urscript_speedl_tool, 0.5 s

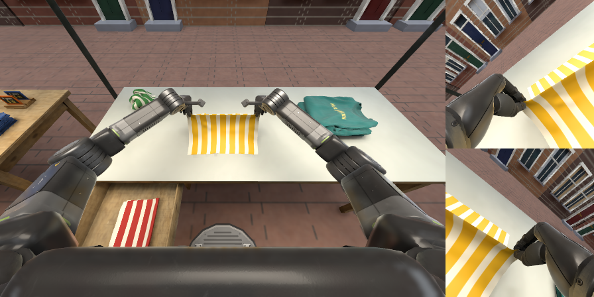R 172 506 579, 0 98 18, 0 -18 98, 0, tips 14 40 125, 20 52 126, 4 51 125, -13 47 122, -28 49 109. L -166 505 580, 0 98 18, 0 18 -98, 0, tips 14 -39 125, 20 -51 126, 4 -50 125, -12 -47 122, -28 -48 109. Base. Head 0 54. Camera 1445, 0 81 58, 100 0 0

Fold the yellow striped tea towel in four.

speedl(in_tool([-0.001, 0.068, -0.103, -0.24, 0.00, 0.00]), a=5) # right
rq_move(254) # right
set_thumb([0.000, 0.000, 0.000]) # right
set_index([0.000, 0.000, 0.000]) # right
set_middle([0.000, 0.000, 0.000]) # right
set_ring([0.000, 0.000, 0.000]) # right
set_little([0.000, 0.000, 0.000]) # right
speedl(in_tool([0.000, -0.068, -0.104, 0.24, 0.00, 0.00]), a=5) # left
rq_move(255) # left
set_thumb([0.000, 0.000, 0.000]) # left
set_index([0.000, 0.000, 0.000]) # left
set_middle([0.000, 0.000, 0.000]) # left
set_ring([0.000, 0.000, 0.000]) # left
set_little([0.000, 0.000, 0.000]) # left
set_base([0.000, 0.000, 0.000])
set_head([0.00, 0.00])
